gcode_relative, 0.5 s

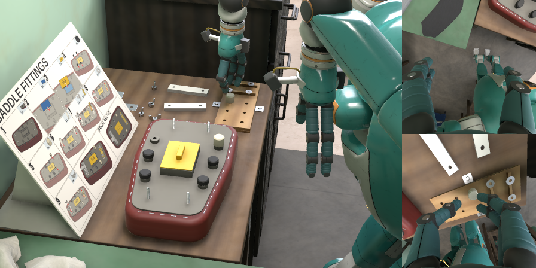R 368 -325 72, 0 0 -100, -53 -85 0, 28, tips 0 -23 145, 12 22 147, -12 22 146. L 301 250 291, 0 0 -100, 0 -100 0, 126, tips 0 75 145, 12 -74 147, -12 -74 147. Base. Camera 543 1144 912, -6 -83 -56, -100 6 1

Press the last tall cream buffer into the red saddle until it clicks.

T1 G91 G1 X-2.0 Y-7.7 Z-5.9 A0.0 B0.0 C0.0 S27.8
